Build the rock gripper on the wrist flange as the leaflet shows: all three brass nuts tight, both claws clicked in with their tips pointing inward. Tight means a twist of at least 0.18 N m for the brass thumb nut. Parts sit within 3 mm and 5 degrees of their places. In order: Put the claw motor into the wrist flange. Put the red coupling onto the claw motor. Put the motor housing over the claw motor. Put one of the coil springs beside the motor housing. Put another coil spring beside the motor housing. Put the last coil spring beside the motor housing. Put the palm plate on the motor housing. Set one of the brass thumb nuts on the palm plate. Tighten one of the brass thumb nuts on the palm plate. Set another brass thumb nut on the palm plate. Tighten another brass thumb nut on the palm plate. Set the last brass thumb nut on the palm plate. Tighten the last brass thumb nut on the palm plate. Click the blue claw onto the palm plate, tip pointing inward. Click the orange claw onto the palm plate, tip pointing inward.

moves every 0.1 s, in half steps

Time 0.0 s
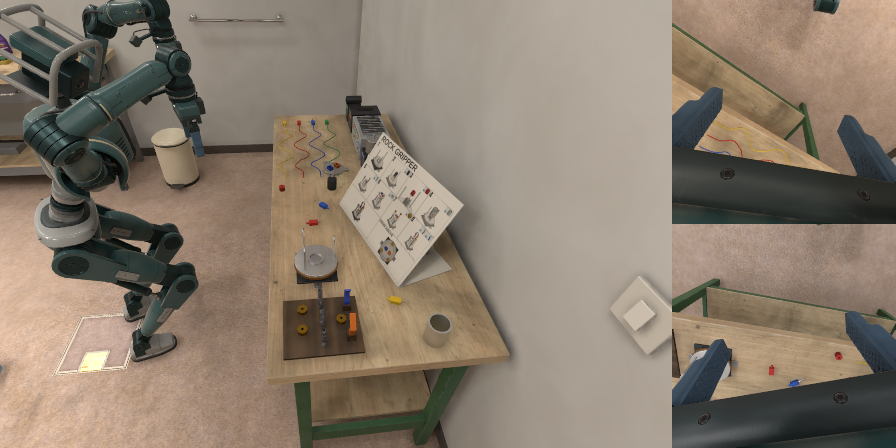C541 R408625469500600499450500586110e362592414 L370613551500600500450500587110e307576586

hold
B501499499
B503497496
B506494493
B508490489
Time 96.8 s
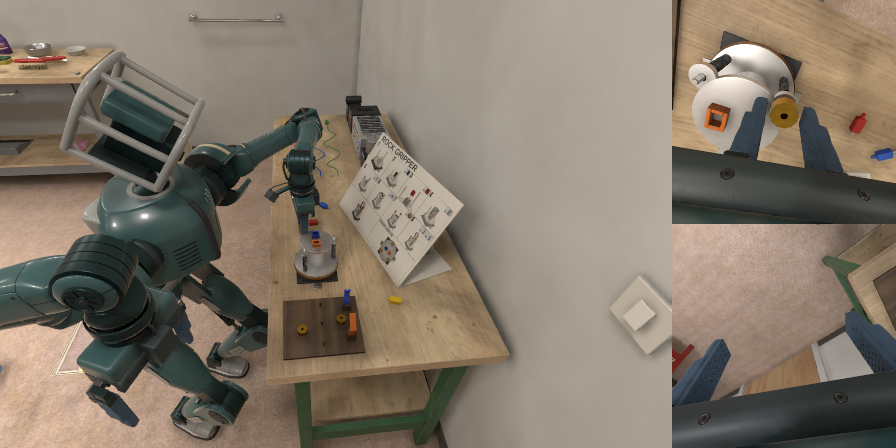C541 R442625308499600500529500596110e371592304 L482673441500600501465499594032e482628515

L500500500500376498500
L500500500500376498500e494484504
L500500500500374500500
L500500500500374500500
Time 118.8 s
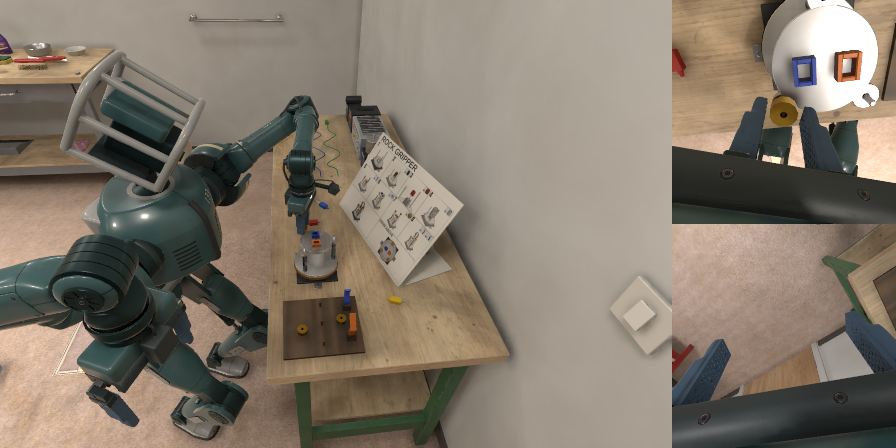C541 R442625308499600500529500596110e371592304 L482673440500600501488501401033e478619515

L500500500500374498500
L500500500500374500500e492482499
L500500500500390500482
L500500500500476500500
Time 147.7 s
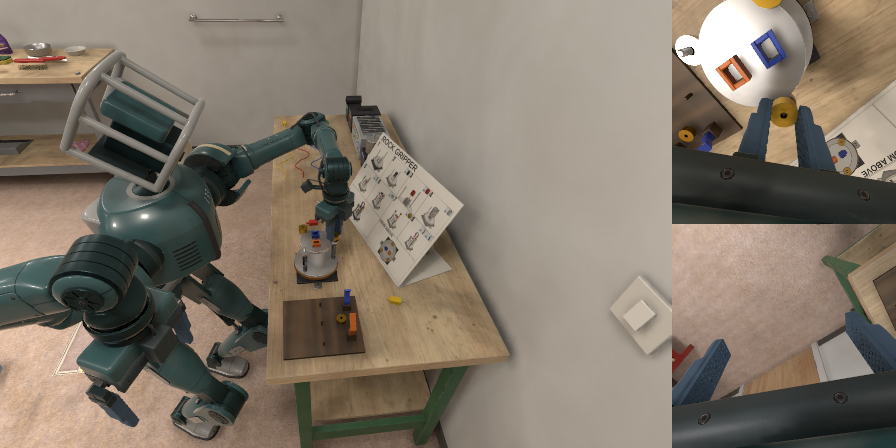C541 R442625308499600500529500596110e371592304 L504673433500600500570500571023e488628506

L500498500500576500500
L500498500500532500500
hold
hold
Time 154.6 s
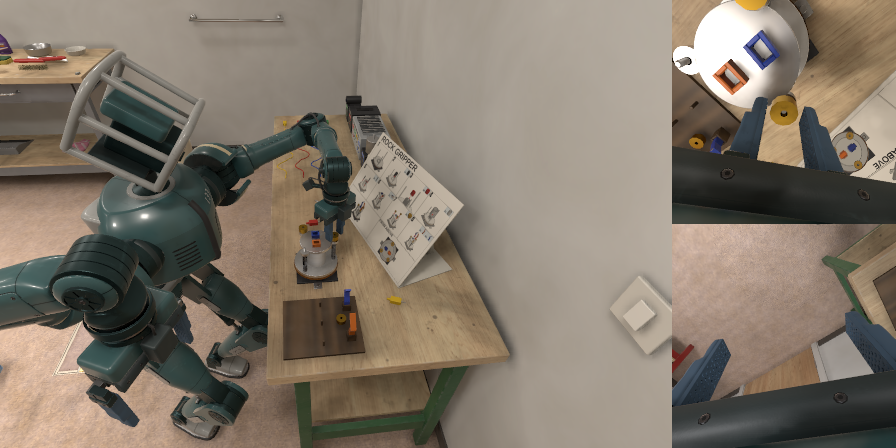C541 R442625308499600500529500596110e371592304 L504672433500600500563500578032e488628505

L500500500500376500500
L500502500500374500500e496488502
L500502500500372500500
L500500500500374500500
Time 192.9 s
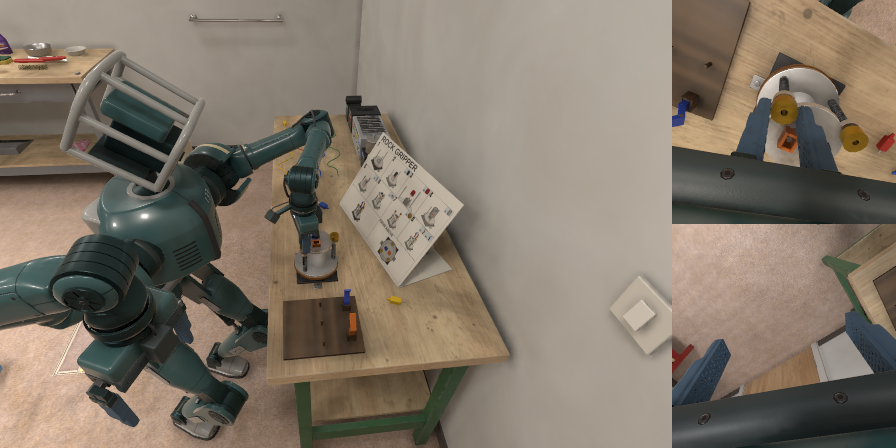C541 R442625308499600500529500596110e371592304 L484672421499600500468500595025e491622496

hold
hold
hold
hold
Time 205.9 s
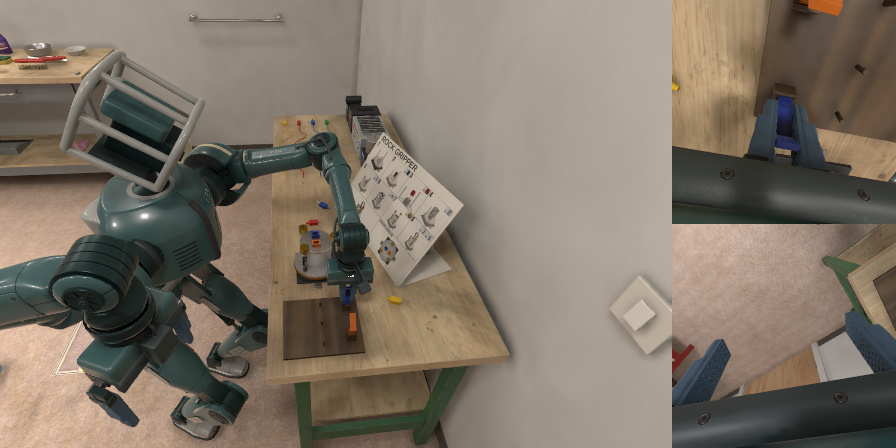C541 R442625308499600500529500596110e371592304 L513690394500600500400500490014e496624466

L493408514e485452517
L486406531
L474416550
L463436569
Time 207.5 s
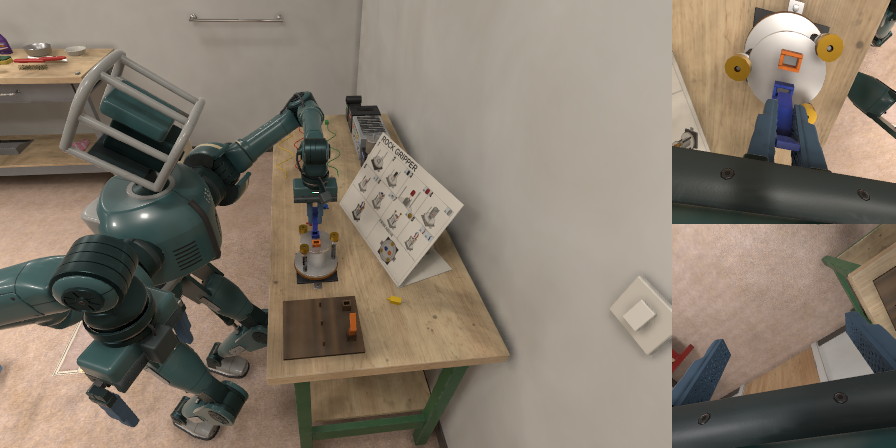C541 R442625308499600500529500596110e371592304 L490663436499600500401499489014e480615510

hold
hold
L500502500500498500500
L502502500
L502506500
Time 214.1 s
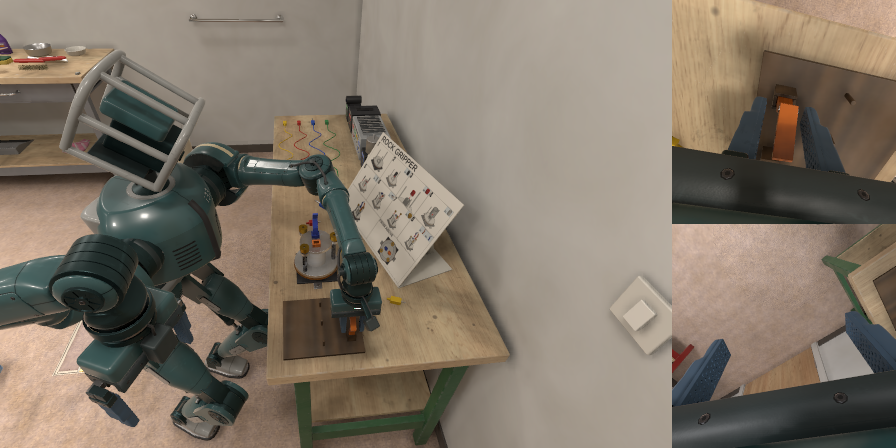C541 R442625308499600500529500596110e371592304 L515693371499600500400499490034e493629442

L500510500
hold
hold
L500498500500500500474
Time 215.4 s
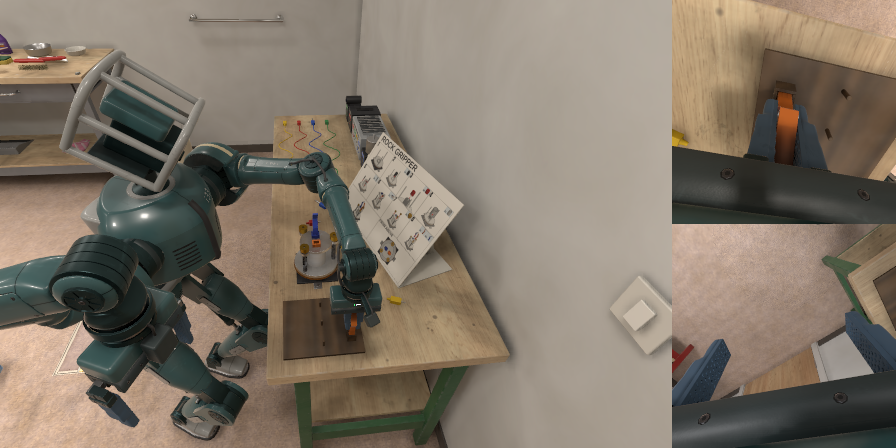C541 R442625308499600500529500596110e371592304 L515688372500600500400500490014e493627443

L480426549
L468432574
L461448591
L459458597
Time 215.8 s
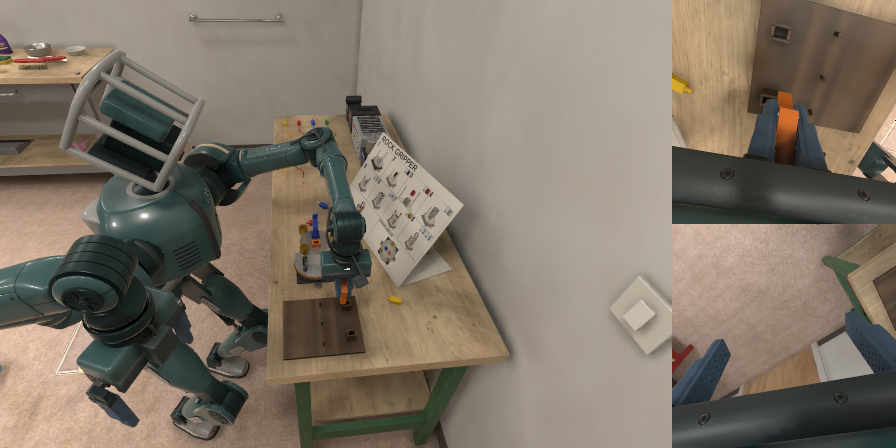C541 R442625308499600500529500596110e371592304 L508675388500600499400500490014e494618459

L458458599502498502500
L457456599e484470601
L457456599e476472601
L459458599
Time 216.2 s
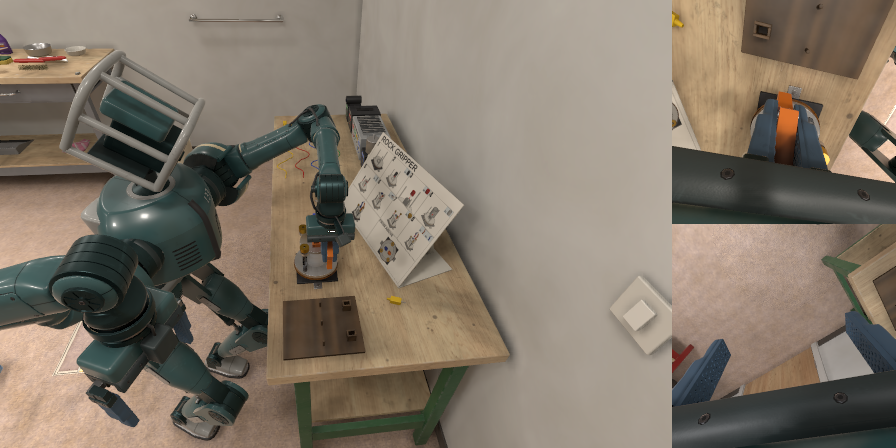C541 R442625308499600500529500596110e371592304 L500666408500600500401500489014e491611480

L459458597
L463462588
L468472574
L478494549
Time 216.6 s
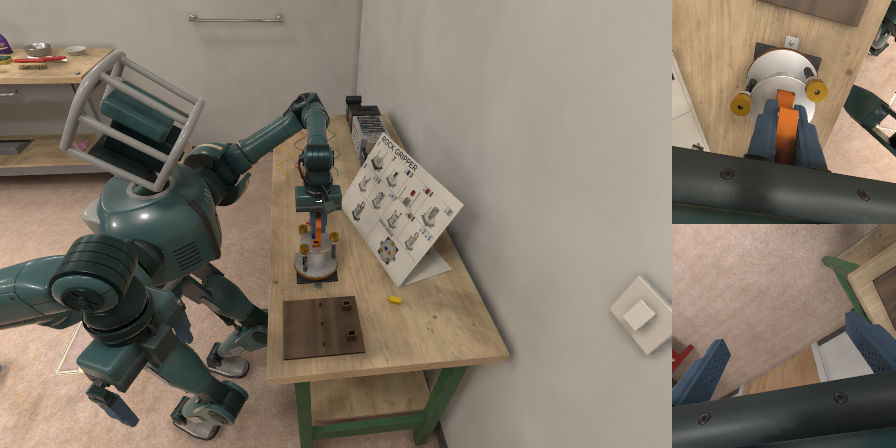C541 R442625308499600500529500596110e371592304 L492659425500600500401500489014e485610498

L488514527
L495522510500498502500
L500518502
L500510500500500500500
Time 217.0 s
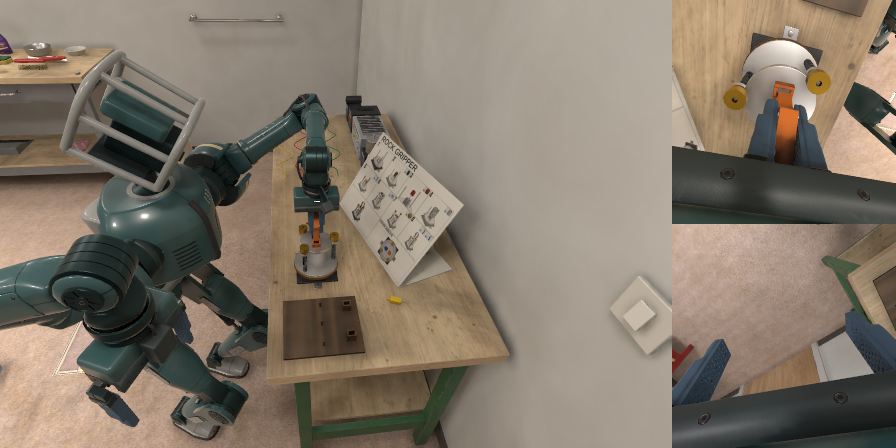C541 R442625308499600500529500596110e371592304 L491663427499600500401499489014e484612502

hold
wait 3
L502502500
L502506500
L502510500
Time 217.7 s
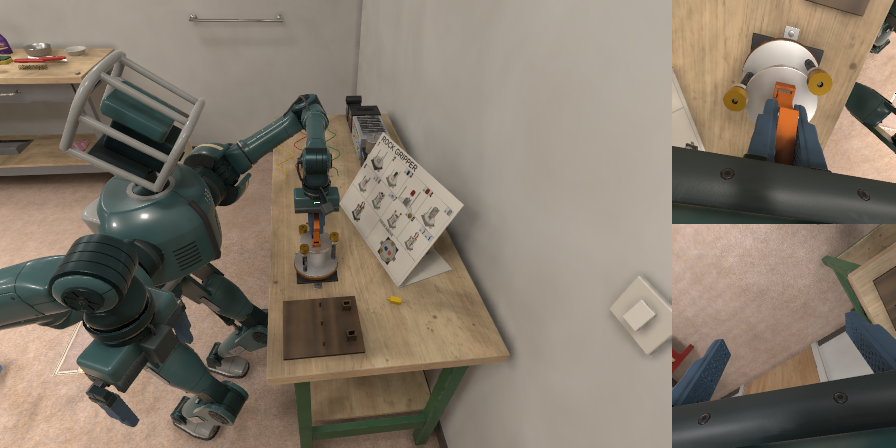C541 R442625308499600500529500596110e371592304 L492664427500600500401500489014e484613502

L500510500
L500510500
L500510500
L500512500
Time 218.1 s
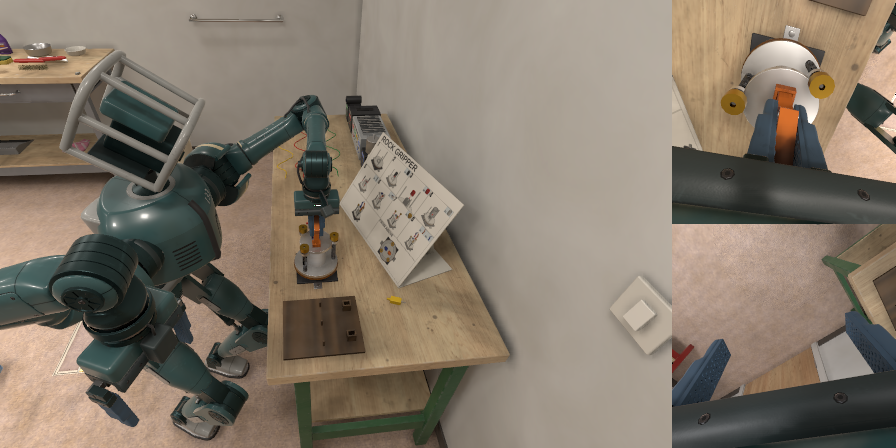C541 R442625308499600500529500596110e371592304 L492666427500600500401500489014e485614502

L500512500
L500512500
L500510500e498496502
L500512500
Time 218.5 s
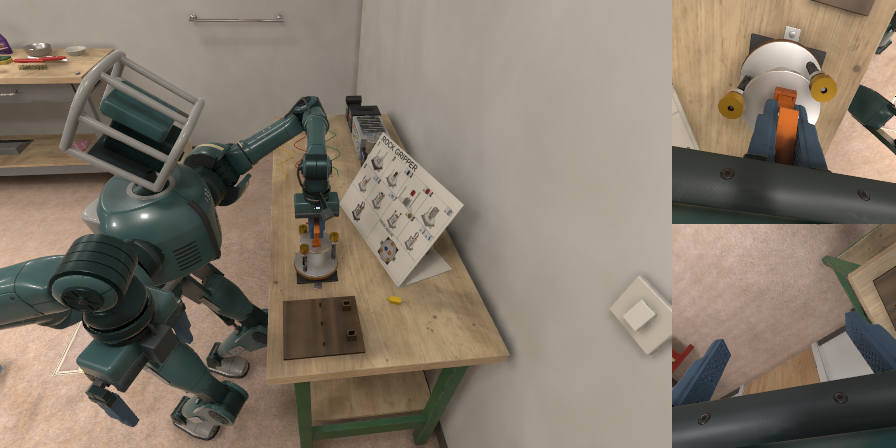C541 R442625308500600500529500596110e371592304 L492668427500600500401500489014e485614502

L500516500
L500520500
L500524500
hold
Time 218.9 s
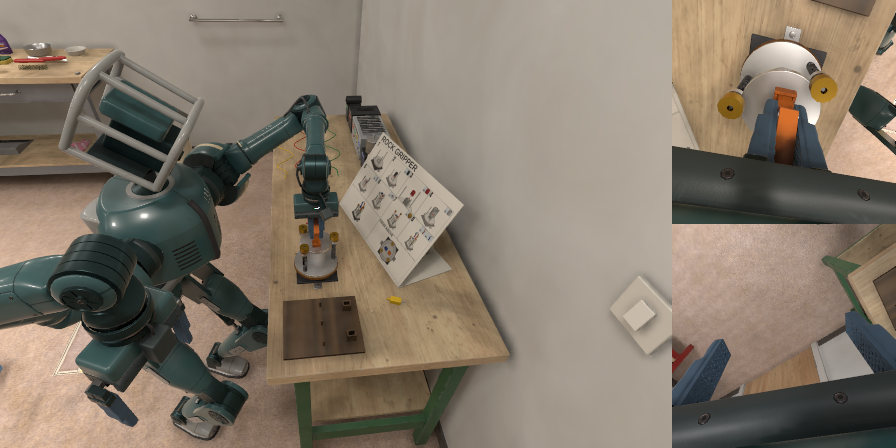C541 R442625308500600500529500596110e371592304 L492668427500600500401500489014e484614502

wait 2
L500508500
L500498500
L500494500
hold
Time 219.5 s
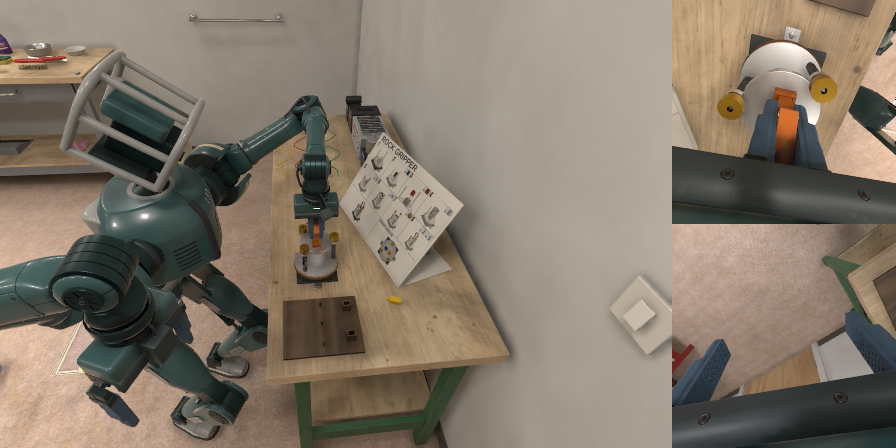C541 R442625308499600500529500596110e371592304 L492668427500600500401500489014e484614502

hold
hold
L500500500500500500500
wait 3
L500500500500500500512
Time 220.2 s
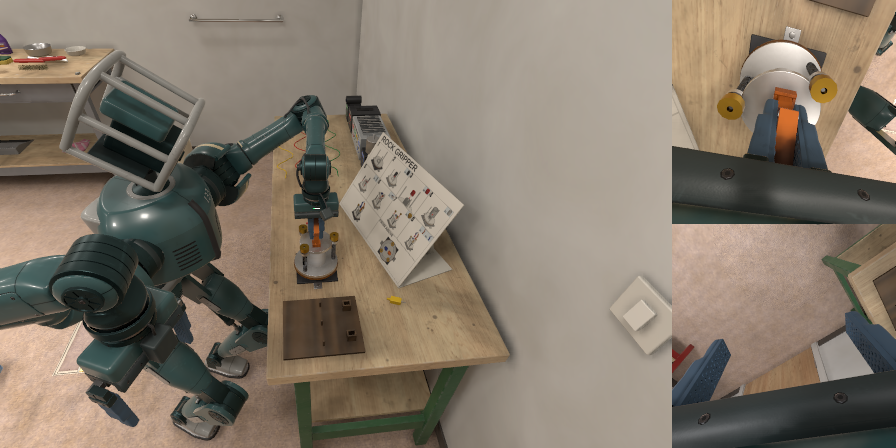C541 R442625308499600500529500596110e371592304 L492668427500600499401500489014e484614502

hold
hold
hold
L500498500
L500478500502500502500
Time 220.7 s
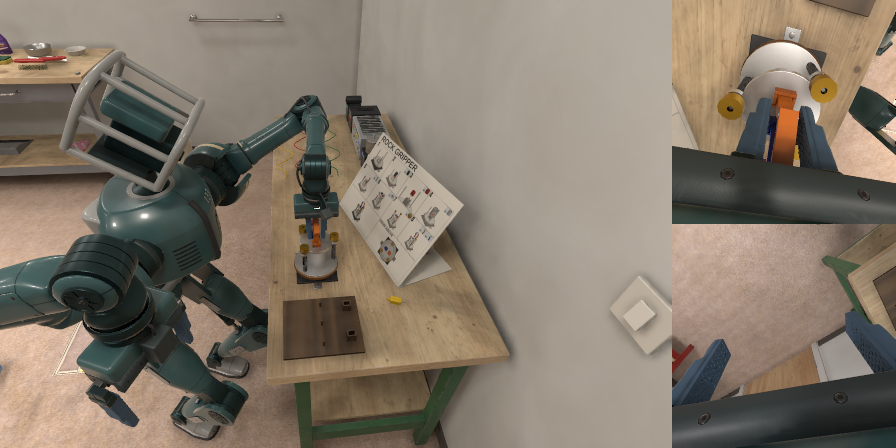C541 R442625308499600500529500596110e371592304 L492668427500600499401500489026e484614502

L500450500
L502420504
L505402510
L517414541
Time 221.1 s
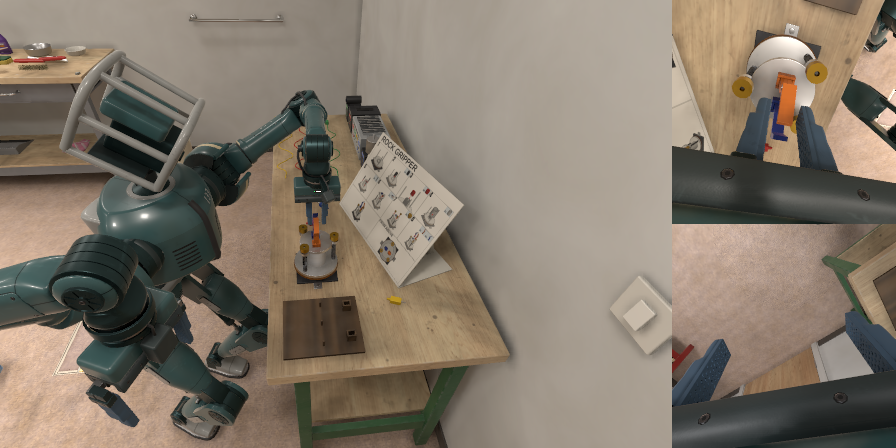C541 R442625308499600500529500596110e371592304 L492653428500600500401500489026e482609502

L528440576e468502552
L537460601e463516567
L537468601e467522562
L533476591e472524552
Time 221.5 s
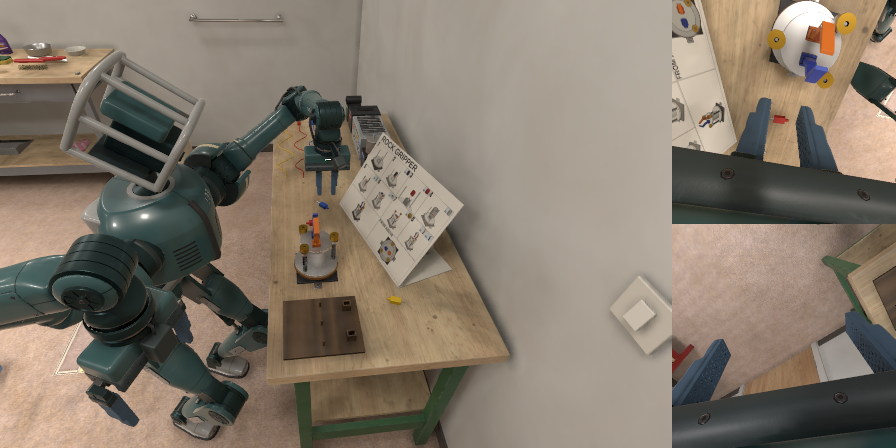C541 R442625308499600500529500596110e371592304 L499643446499600500401499489026e475612514

L529482574
L520498550
L510512527
L503514508
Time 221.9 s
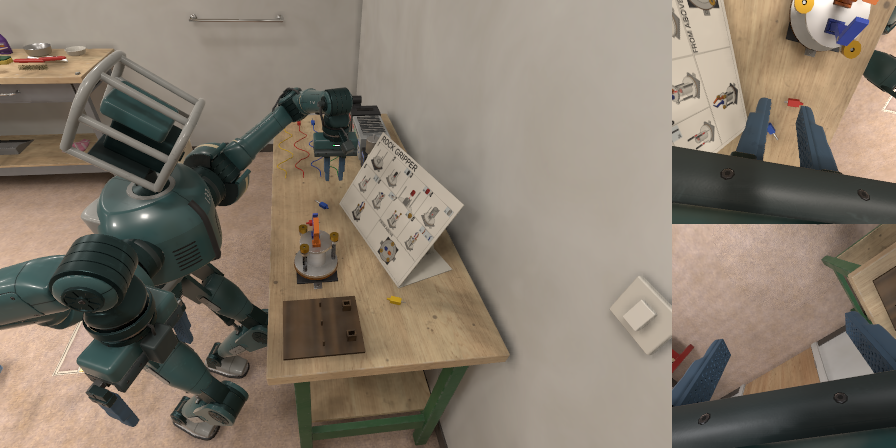C541 R442625308499600500529500596110e371592304 L503641458499600500401499489026e472616520

L500506502
hold
L500500500
hold
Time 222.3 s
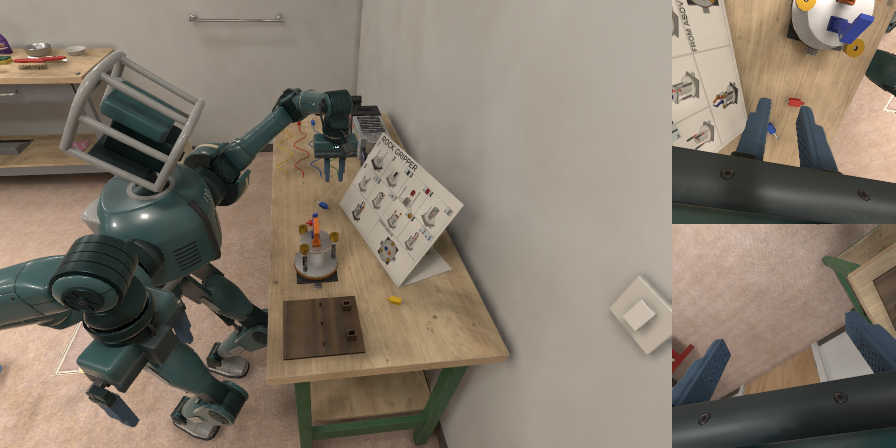C541 R442625308499600500529500596110e371592304 L503642458499600500401499489026e472616520

hold
hold
hold
hold
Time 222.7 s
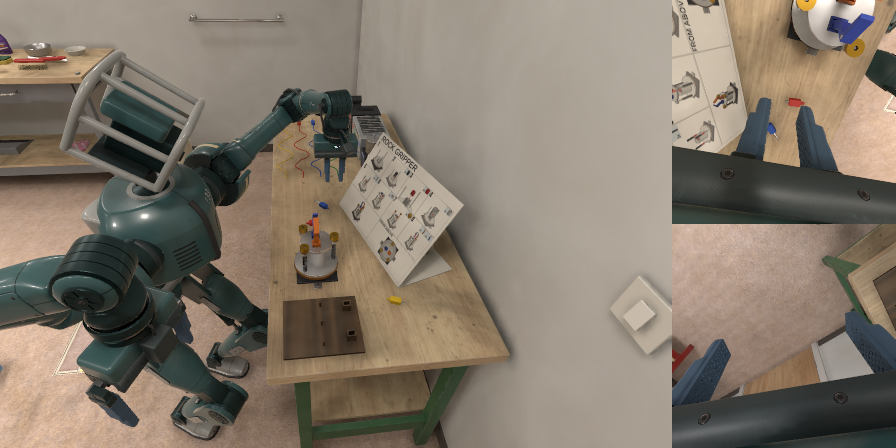C541 R442625308499600500529500596110e371592304 L503642458499600500401499489026e472616520

hold
hold
hold
hold
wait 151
done
